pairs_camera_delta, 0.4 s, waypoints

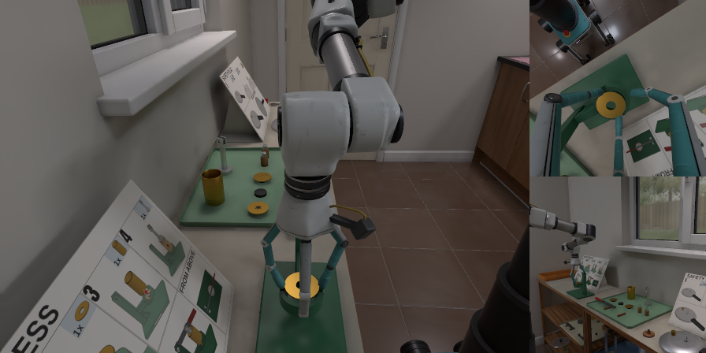R 62 189 529, 3 86 51, -90 24 -35, 60, tips 0 -38 199, 30 17 199, -31 21 199. Base. Camera 525, -4 -87 -50

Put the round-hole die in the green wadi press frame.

position x=+1 y=+12 z=+7 rotation rx=+0.8 ry=+0.3 rz=+0.4 grip=-15 thumb thumb_x=+0 thumb_y=+4 thumb_z=+0 index index_x=+0 index_y=+0 index_z=+0 middle middle_x=+4 middle_y=-6 middle_z=-1 | base forward=+0 left=+0 turn_left=+0.0
